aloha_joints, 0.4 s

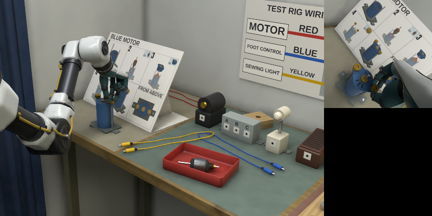R joints 47 8 84 -5 -92 16, 625 -325 979, 0 0 -100, 93 -37 0, 12, tips 15 32 124, 24 58 125, 6 59 125, -10 40 64, -21 39 58. Torso joints 329. Base. Camera -664 -590 1477, 92 7 -38, 8 -100 2
[0.813, 0.142, 1.464, -0.087, -1.609, 0.282, 0.12, 0.015, 0.032, 0.124, 0.024, 0.058, 0.125, 0.006, 0.059, 0.125, -0.010, 0.040, 0.064, -0.021, 0.039, 0.058, 0.329, 0.000, 0.000, 0.000]

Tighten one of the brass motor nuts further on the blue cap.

[0.890, 0.029, 1.266, -0.484, -1.668, 0.768, 0.00, 0.016, 0.052, 0.118, 0.021, 0.047, 0.121, 0.006, 0.051, 0.121, -0.010, 0.040, 0.060, -0.020, 0.040, 0.055, 0.329, 0.000, 0.000, 0.000]
